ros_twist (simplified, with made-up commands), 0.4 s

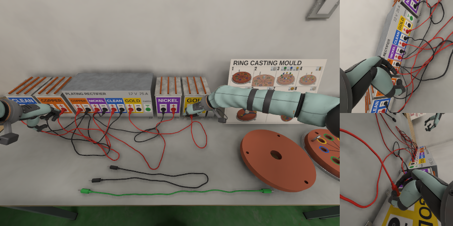R 610 -99 49, 40 0 -92, -1 100 0, 2, tips 15 28 90, 16 48 92, 5 38 53. L 468 411 161, 11 27 -96, -93 37 0, 9, tips 15 -24 91, 15 -55 91, 6 -37 62. Base. Head 0 34. Camera 184 1 507, 70 0 -72, 0 -100 0

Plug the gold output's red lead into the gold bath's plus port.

right_twist: {linear: {x: 0.006, y: 0.000, z: -0.001}, angular: {x: 0.00, y: 0.00, z: 0.00}}
right_gripper: {position: 0.000}
right_thumb: {thumb_x: 0.000, thumb_y: 0.000, thumb_z: 0.000}
right_index: {index_x: 0.000, index_y: 0.000, index_z: 0.000}
right_middle: {middle_x: 0.000, middle_y: 0.000, middle_z: 0.000}
left_twist: {linear: {x: 0.000, y: 0.000, z: 0.000}, angular: {x: 0.00, y: 0.00, z: 0.00}}
left_gripper: {position: 0.009}
left_thumb: {thumb_x: 0.000, thumb_y: 0.000, thumb_z: 0.000}
left_index: {index_x: 0.000, index_y: 0.000, index_z: 0.000}
left_middle: {middle_x: 0.000, middle_y: 0.000, middle_z: 0.000}
cmd_vel: {linear: {x: 0.000, y: 0.000}, angular: {z: 0.000}}
head: {pan: 0.00, tilt: 0.00}
